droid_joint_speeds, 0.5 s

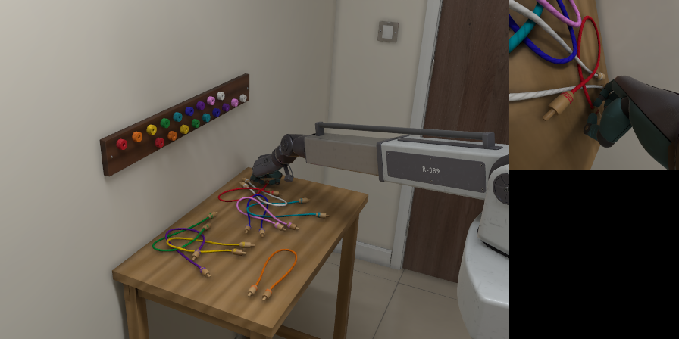R joints 34 75 279 11 -32 -67, 774 -483 5, 6 -54 -84, 97 22 -8, 0, tips 17 33 105, 19 61 104, 7 34 82, -8 31 74, -17 31 65. Torso joints 703. Base. Camera 163 992 784, 37 -83 -42, -91 -41 1

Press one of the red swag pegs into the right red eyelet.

[0.09, 0.11, 0.011, 0.22, -0.38, 0.00, 0.87, 0.000, -0.015, 0.001, -0.005, 0.019, 0.002, 0.000, 0.002, 0.006, 0.000, 0.000, 0.003, -0.001, 0.001, 0.006, 0.000, 0.000, 0.000, 0.000]
